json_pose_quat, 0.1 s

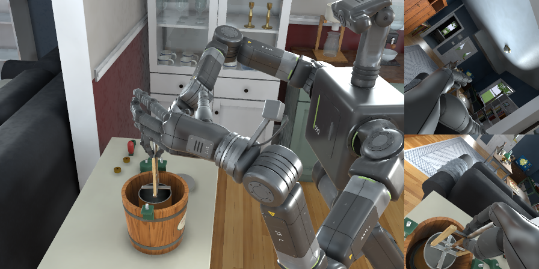R 548 -64 329, 7 -1 -100, 98 -17 7, 2, tips 16 37 124, 24 53 126, 8 55 125, -10 43 56, -22 41 51. L 504 303 679, 25 -96 16, -96 -27 -11, 96, tips 15 12 123, 21 -106 124, 4 -106 125, -13 -107 122, -28 -104 102. Base. Camera 517 924 964, -9 -86 -50, -100 9 4
{"right": {"position": [0.548, -0.064, 0.329], "rotation": [0.025, 0.764, 0.645, 0.023], "gripper": 0.002, "thumb": [0.016, 0.037, 0.124], "index": [0.024, 0.053, 0.126], "middle": [0.008, 0.055, 0.125], "ring": [-0.010, 0.043, 0.056], "little": [-0.022, 0.041, 0.051]}, "left": {"position": [0.504, 0.303, 0.679], "rotation": [0.432, 0.490, -0.423, 0.627], "gripper": 0.096, "thumb": [0.015, 0.012, 0.123], "index": [0.021, -0.106, 0.124], "middle": [0.004, -0.106, 0.125], "ring": [-0.013, -0.107, 0.122], "little": [-0.028, -0.104, 0.102]}, "base": [0.000, 0.000, 0.000]}

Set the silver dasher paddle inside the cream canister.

{"right": {"position": [0.550, -0.063, 0.324], "gripper": 0.000, "thumb": [0.020, 0.061, 0.114], "index": [0.021, 0.040, 0.121], "middle": [0.006, 0.044, 0.119], "ring": [-0.010, 0.044, 0.056], "little": [-0.021, 0.041, 0.051]}, "left": {"rotation": [0.432, 0.491, -0.424, 0.627]}}
